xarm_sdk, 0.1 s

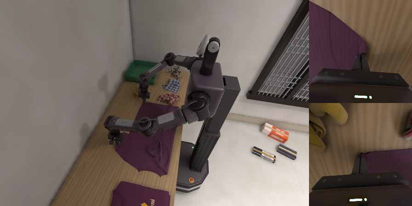R 512 -263 22, 0 0 -100, -100 0 0, 2. L 599 242 27, 0 0 -100, 100 0 0, 4. Base. Camera 201 840 1145, 13 -70 -70, -98 -21 2
right.set_servo_cartesian([512.5, -262.8, 21.7, -179.8, 0.1, -90.1])
right.set_gripper_position(16)
left.set_servo_cartesian([598.9, 241.5, 27.3, -179.9, -0.1, 90.0])
left.set_gripper_position(29)
base.move(0.0, 0.0, 0.0)

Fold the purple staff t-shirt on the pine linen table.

right.set_servo_cartesian([509.5, -262.6, 33.8, -179.4, 0.1, -90.1])
right.set_gripper_position(0)
left.set_servo_cartesian([594.6, 241.9, 48.3, -180.9, -0.1, 90.0])
left.set_gripper_position(16)
base.move(-0.1, 0.0, 0.0)
